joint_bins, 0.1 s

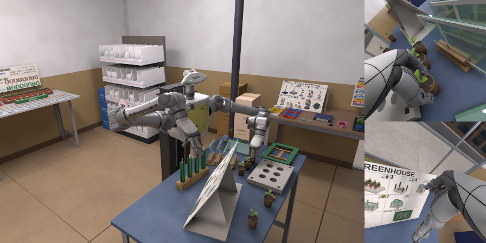R joints 57 103 -27 101 -88 83 -148, 520 -455 322, 0 0 -100, 98 -20 0, 104, tips 9 -10 133, 25 112 135, 6 113 135, -11 113 131. L joints 51 58 -49 132 77 -64 4, 511 105 45, 0 0 -100, -26 97 0, 38, tips 14 -22 134, 26 -76 136, 7 -76 135, -11 -44 71. Torso joints 593. Base. Camera 1210 -1159 851, -68 63 -37, 69 73 -2

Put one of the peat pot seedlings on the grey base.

128 128 128 128 128 128 128 255 128 128 128 128 128 128 128 128 128 128 128 128 128 128 128 128 128 128 128 52 128 126 127 128 130 128 128 130 127 128 128 128 128 128 128 128
